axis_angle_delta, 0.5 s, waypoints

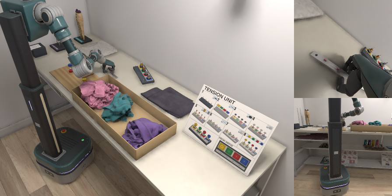R 433 -232 799, -1 0 -100, 92 -39 -1, 15, tips 17 26 106, 17 68 107, 6 44 75, -10 40 66, -21 39 60. Base. Camera -909 -1329 1827, 70 39 -60, 49 -87 0

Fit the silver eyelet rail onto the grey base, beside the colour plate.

position: -0.1 0.0 -0.3; gripper: 1.5; thumb: 0.0 0.0 0.0; index: 0.0 -0.1 0.0; middle: 0.0 0.1 0.0; ring: 0.0 -0.1 -0.1; little: 0.0 -0.1 0.0
base: 0.0 0.0 0.0
